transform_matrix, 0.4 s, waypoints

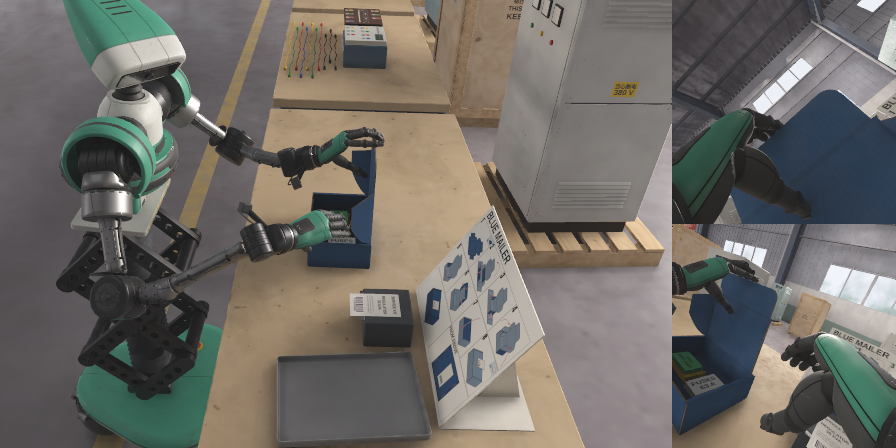R 521 -255 191, 32 54 -78, 75 35 56, 75, tips 15 2 125, 21 91 126, 3 92 125, -12 93 122, -28 94 108. L 640 -4 263, 95 -2 -30, -30 15 -94, 96, tips 15 9 124, 21 -103 125, 4 -103 126, -12 -103 122, -28 -102 104. Base. Camera 527 -1405 1012, 2 83 -56, 100 0 4
right matrix: -0.577 0.752 0.320 0.521 0.761 0.352 0.544 -0.255 0.296 0.558 -0.775 0.191; gripper: 0.075; thumb: 0.015 0.002 0.125; index: 0.021 0.091 0.126; middle: 0.003 0.092 0.125; ring: -0.012 0.093 0.122; little: -0.028 0.094 0.108
left matrix: -0.062 -0.298 0.953 0.640 -0.989 0.146 -0.018 -0.004 -0.134 -0.943 -0.304 0.263; gripper: 0.096; thumb: 0.015 0.009 0.124; index: 0.021 -0.103 0.125; middle: 0.004 -0.103 0.126; ring: -0.012 -0.103 0.122; little: -0.028 -0.102 0.104
base: 0.000 0.000 0.000

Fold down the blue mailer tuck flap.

right matrix: -0.577 0.751 0.320 0.521 0.761 0.352 0.545 -0.255 0.297 0.558 -0.775 0.192; thumb: 0.015 0.003 0.125; index: 0.021 0.092 0.126; middle: 0.004 0.092 0.125; ring: -0.012 0.092 0.122
left matrix: -0.034 -0.141 0.989 0.651 -0.990 0.140 -0.014 0.001 -0.136 -0.980 -0.144 0.247; thumb: 0.015 0.010 0.124; index: 0.021 -0.102 0.125; middle: 0.004 -0.104 0.126; ring: -0.012 -0.104 0.122; little: -0.028 -0.103 0.103
